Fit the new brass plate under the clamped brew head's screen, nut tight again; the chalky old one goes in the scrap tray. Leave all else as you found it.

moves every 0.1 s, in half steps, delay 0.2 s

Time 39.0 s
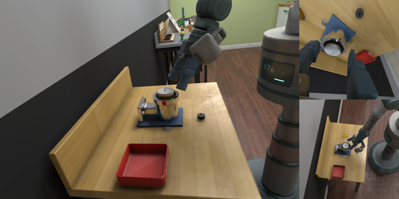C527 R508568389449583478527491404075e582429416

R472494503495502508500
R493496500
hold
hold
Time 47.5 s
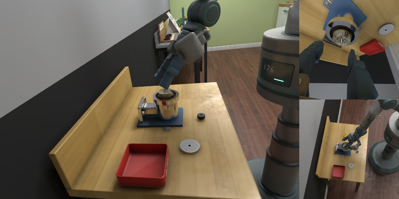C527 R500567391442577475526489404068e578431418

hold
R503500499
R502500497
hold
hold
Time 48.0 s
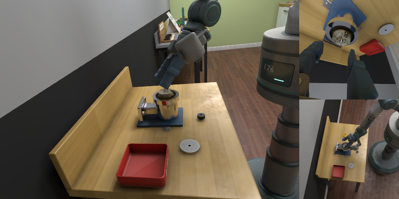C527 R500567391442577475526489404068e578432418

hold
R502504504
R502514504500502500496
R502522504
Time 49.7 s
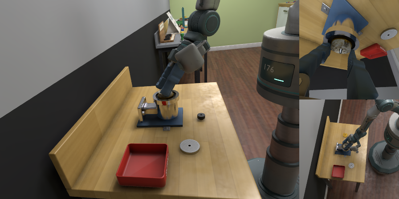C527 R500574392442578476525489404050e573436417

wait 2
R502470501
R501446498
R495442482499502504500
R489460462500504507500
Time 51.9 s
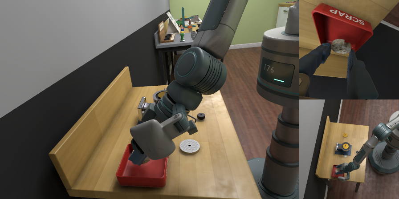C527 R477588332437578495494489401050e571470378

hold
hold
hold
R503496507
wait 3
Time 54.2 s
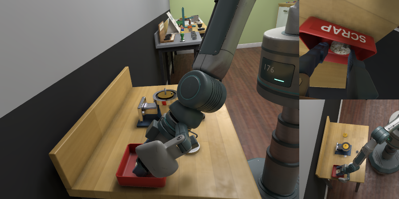C527 R478599332437577496494490401056e569478376

R503482502
R503464499
R503450499
R504450505
R507450526504500501500
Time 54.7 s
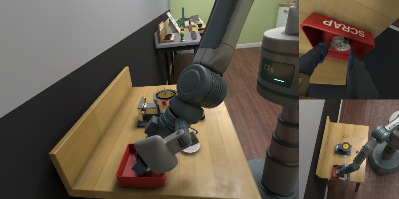C527 R478593332437577495494489401056e570474376

R512450551509500501500
R518444579512496503500
R524442599516494505500
R527442613519492508500
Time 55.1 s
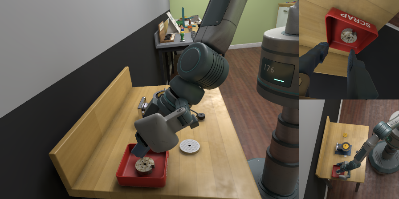C527 R480583340436577498496494400056e572463381

R528448614519490508503
R529452617519484508500
R530456618518480509506
R531458621515478510500
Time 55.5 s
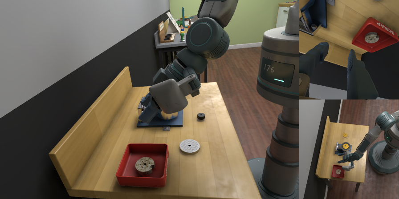C527 R485573363432573503504507400059e575448391

R531464621512474508503
R531470621510470507500
R533476622507466504503
R534486620502464501500
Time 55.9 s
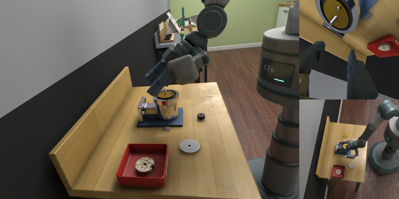C527 R491566387428569496521517404065e577436407

R534494616498464496500
R533510610494464491500
R532522605492464490500
R530546596489466483500
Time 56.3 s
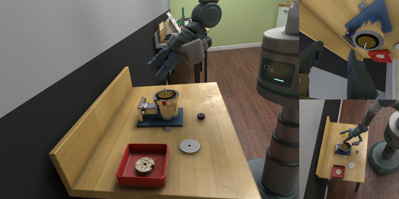C527 R498565412432570478545516412068e576431430

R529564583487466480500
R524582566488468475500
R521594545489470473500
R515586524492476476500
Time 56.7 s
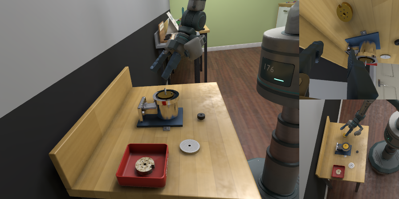C527 R503577430449575458565502424068e569440452

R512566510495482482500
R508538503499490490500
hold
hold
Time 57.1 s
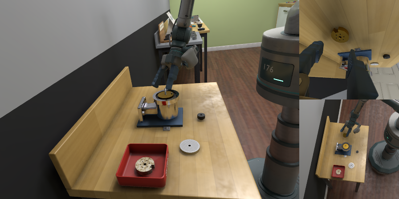C527 R504592434465578449574489433068e561453459

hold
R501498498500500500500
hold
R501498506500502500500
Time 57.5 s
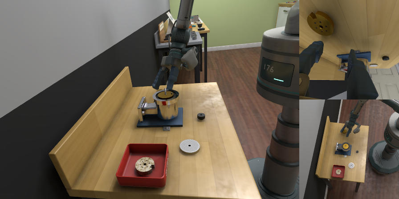C527 R504592434465579449574489433068e561453459

R493496529500506500500
R486496555500510500500
R482500565499512502500
R483504556499512502500
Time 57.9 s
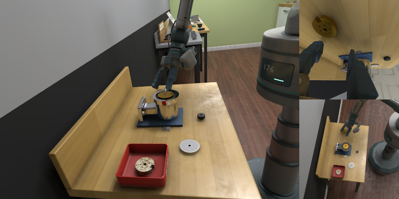C527 R503592440464579450571489431068e561453462

R492502531
R498498511
hold
hold
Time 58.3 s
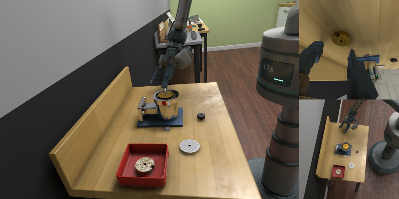C527 R500593448461578451568489427068e562455467

hold
hold
R503498495
R504498493
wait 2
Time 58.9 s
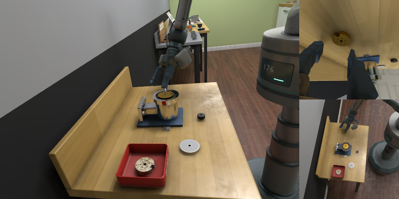C527 R500593447461578452568489427068e562455466

hold
R501504498
R500512500500500500497
R500520500
R502520501500500500497
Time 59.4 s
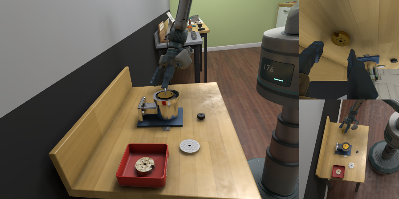C527 R500594447461578451568489427066e561456466

R503518499
R503514499502500501495
R500508500
R498504503
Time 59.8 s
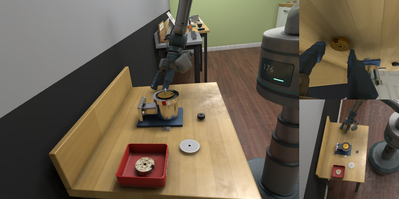C527 R500599447461578452568489427058e559460467

hold
hold
hold
R503498499500500500486
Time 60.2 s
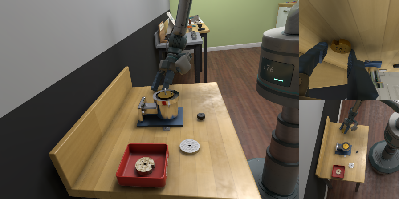C527 R500600448461578452568489427058e559461467

hold
hold
hold
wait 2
R502498497500500500493
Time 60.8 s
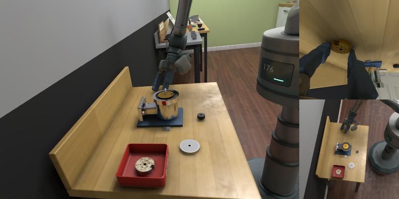C527 R500600448461578452568489427050e559461468

R502498497500500500504
hold
hold
hold
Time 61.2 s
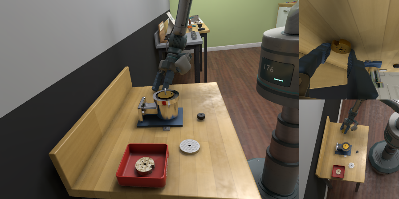C527 R500600448461578452568489427050e559461467

hold
R502474494499506504500
R500450486500514507500
R497430465501528513500
R496424445502542516500
R493430438503550514500
